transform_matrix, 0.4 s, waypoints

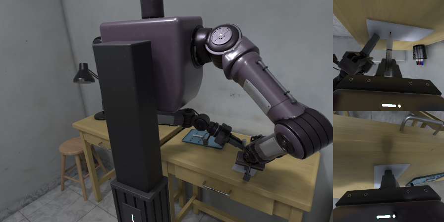R 318 -264 17, 57 22 -79, -17 97 15, 0. L 354 -228 106, 16 -87 -47, 99 12 11, 17. Base. Camera -581 -426 656, 79 50 -37, 51 -86 -7
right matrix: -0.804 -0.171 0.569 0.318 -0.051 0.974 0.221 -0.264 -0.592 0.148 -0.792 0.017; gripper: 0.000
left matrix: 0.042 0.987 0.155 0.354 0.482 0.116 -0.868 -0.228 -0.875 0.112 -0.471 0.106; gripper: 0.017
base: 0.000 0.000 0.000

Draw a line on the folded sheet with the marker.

right matrix: -0.805 -0.170 0.568 0.317 -0.050 0.974 0.220 -0.264 -0.591 0.149 -0.793 0.015
left matrix: 0.042 0.987 0.156 0.374 0.483 0.117 -0.868 -0.232 -0.875 0.112 -0.472 0.100; gripper: 0.000
